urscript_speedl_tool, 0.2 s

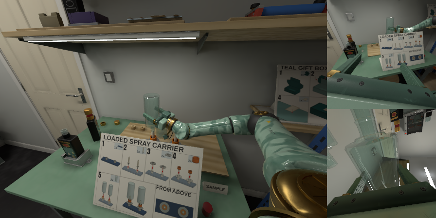R -68 293 528, -80 -19 57, -58 -1 -82, 84. L -386 287 43, 40 22 89, 86 25 -45, 110. Base. Head -36 28. Camera 573, 0 46 89, 100 0 0

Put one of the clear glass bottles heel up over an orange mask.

speedl(in_tool([0.053, 0.002, -0.009, 0.00, 0.00, 0.00]), a=5) # right
rq_move(85) # right
speedl(in_tool([0.000, 0.000, 0.000, 0.00, 0.00, 0.00]), a=5) # left
rq_move(0) # left
set_base([0.000, 0.000, 0.00])
set_head([0.00, 0.00])
